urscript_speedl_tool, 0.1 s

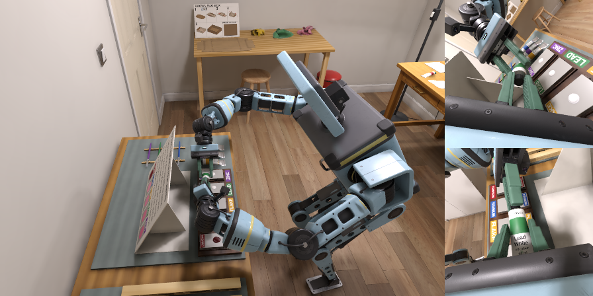R -76 829 860, 5 62 -79, -100 0 -7, 33. L -73 822 809, -7 21 98, 43 89 -16, 17. Base. Camera 972, -1 63 78, 100 1 0

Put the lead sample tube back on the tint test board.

speedl(in_tool([0.000, 0.000, 0.000, 0.00, 0.00, 0.00]), a=5) # right
rq_move(183) # right
speedl(in_tool([-0.003, -0.002, 0.000, -0.02, -0.01, 0.85]), a=5) # left
rq_move(221) # left
set_base([0.000, 0.000, 0.00])
